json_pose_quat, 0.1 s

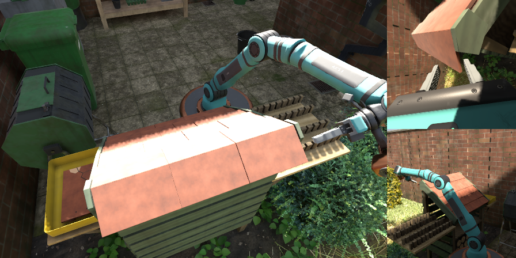R 620 618 1074, 49 -67 -55, -71 5 -70, 56. Base. Camera 1204 502 1630, -57 -34 -75, -51 86 0
{"arm": {"position": [0.620, 0.618, 1.074], "rotation": [0.015, -0.498, 0.725, -0.475], "gripper": 0.056}, "base": [0.000, 0.000, 0.000]}

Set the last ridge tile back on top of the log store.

{"arm": {"position": [0.590, 0.615, 1.113], "rotation": [0.040, -0.503, 0.728, -0.464]}}
